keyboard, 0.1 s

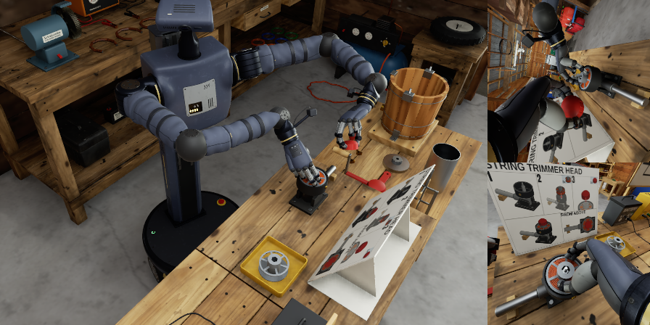R 257 989 1033, 47 88 8, 17 -1 -99, 52, tips 15 14 124, 24 79 126, 7 83 125, -10 41 63, -22 40 57. L 380 920 1112, 7 82 -57, 89 21 41, 44, tips 15 -16 124, 24 -75 125, 6 -75 125, -10 -43 56, -22 -42 51. Base. Camera 1971, 2 67 74, 100 -3 0

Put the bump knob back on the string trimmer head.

R> x1 middle 0 -1 0 L> x15
